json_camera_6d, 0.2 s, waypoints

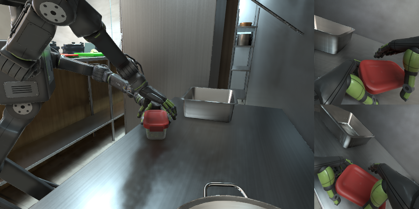R -2 49 749, 0 94 35, 100 -1 2, 96, tips 15 -24 116, 21 114 119, 3 116 120, -12 116 116, -27 110 98. L -7 77 810, 2 80 -61, -100 0 -3, 96, tips 15 9 124, 24 -104 125, 6 -103 125, -10 -41 59, -22 -41 54. Camera 1235, 1 -96 -30
{"right": {"position": [-0.002, 0.049, 0.749], "rotation": [-0.024, -0.345, 0.938, 1.000, -0.012, 0.021], "gripper": 0.096, "thumb": [0.015, -0.024, 0.116], "index": [0.021, 0.114, 0.119], "middle": [0.003, 0.116, 0.120], "ring": [-0.012, 0.116, 0.116], "little": [-0.027, 0.110, 0.098]}, "left": {"position": [-0.007, 0.077, 0.810], "rotation": [0.026, -0.605, -0.795, -0.999, 0.000, -0.032], "gripper": 0.096, "thumb": [0.015, 0.009, 0.124], "index": [0.024, -0.104, 0.125], "middle": [0.006, -0.103, 0.125], "ring": [-0.010, -0.041, 0.059], "little": [-0.022, -0.041, 0.054]}}

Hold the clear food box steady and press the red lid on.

{"right": {"position": [-0.003, 0.032, 0.740], "rotation": [-0.024, -0.345, 0.938, 1.000, -0.012, 0.021], "gripper": 0.096, "thumb": [0.015, -0.023, 0.117], "index": [0.021, 0.117, 0.118], "middle": [0.004, 0.118, 0.119], "ring": [-0.012, 0.117, 0.115], "little": [-0.028, 0.115, 0.095]}, "left": {"position": [-0.007, 0.070, 0.822], "rotation": [0.026, -0.605, -0.796, -0.999, 0.001, -0.033], "gripper": 0.096, "thumb": [0.015, 0.010, 0.123], "index": [0.024, -0.104, 0.125], "middle": [0.006, -0.104, 0.125], "ring": [-0.010, -0.041, 0.063], "little": [-0.022, -0.040, 0.057]}}
